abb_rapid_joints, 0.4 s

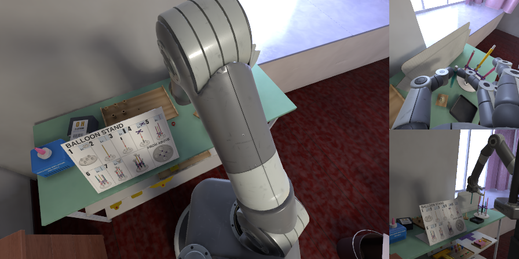R joints -51 33 -18 122 91 -46 72, 643 163 299, 79 -33 -52, -36 -93 5, 3, tips 0 -12 175, 30 95 176, 0 14 177, -30 108 170. Torso joints 866. Camera 5 165 937, 48 6 -87, 12 -99 0
MoveAbsJ [-51.0,33.1,-18.4,122.3,90.8,-46.0,71.8], vmax, fine, tool0;
g_MoveTo 2.6;
Set_thumb [0.0,-11.8,174.9];
Set_index [30.3,94.7,176.0];
Set_middle [0.0,14.1,177.3];
Set_ring [-30.3,107.9,170.4];
Set_torso [865.9];

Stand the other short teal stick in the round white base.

MoveAbsJ [-46.5,38.6,-20.7,115.7,107.9,-48.3,65.6], vmax, fine, tool0;
g_MoveTo 0.0;
Set_thumb [0.0,13.1,160.7];
Set_index [30.3,95.3,175.8];
Set_middle [0.0,-25.3,153.6];
Set_ring [-30.3,108.0,170.3];
